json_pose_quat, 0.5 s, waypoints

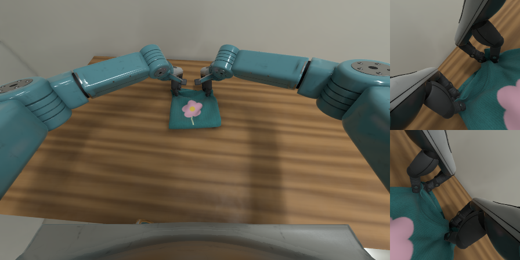R 649 -47 20, 0 0 -100, 97 26 0, 5, tips 16 26 124, 21 46 124, 5 46 125. L 649 74 21, 0 0 -100, -97 26 0, 3, tips 16 -26 124, 20 -43 123, 4 -45 124. Base. Head 0 58. Camera 169 0 465, 53 0 -85, 0 -100 0
{"right": {"position": [0.649, -0.047, 0.020], "rotation": [0.001, 0.608, 0.794, 0.001], "gripper": 0.005, "thumb": [0.016, 0.026, 0.124], "index": [0.021, 0.046, 0.124], "middle": [0.005, 0.046, 0.125]}, "left": {"position": [0.649, 0.074, 0.021], "rotation": [0.003, -0.609, 0.793, 0.000], "gripper": 0.003, "thumb": [0.016, -0.026, 0.124], "index": [0.020, -0.043, 0.123], "middle": [0.004, -0.045, 0.124]}, "base": [0.000, 0.000, 0.000], "head": [0.001, 1.014]}

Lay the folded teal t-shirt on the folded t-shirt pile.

{"right": {"position": [0.648, -0.048, 0.023], "rotation": [0.002, 0.608, 0.794, -0.001], "gripper": 0.000, "thumb": [0.019, 0.061, 0.110], "index": [0.018, 0.026, 0.113], "middle": [0.005, 0.035, 0.118]}, "left": {"position": [0.649, 0.075, 0.024], "rotation": [0.003, -0.610, 0.792, 0.000], "gripper": 0.000, "thumb": [0.019, -0.062, 0.110], "index": [0.018, -0.025, 0.113], "middle": [0.005, -0.036, 0.119]}}
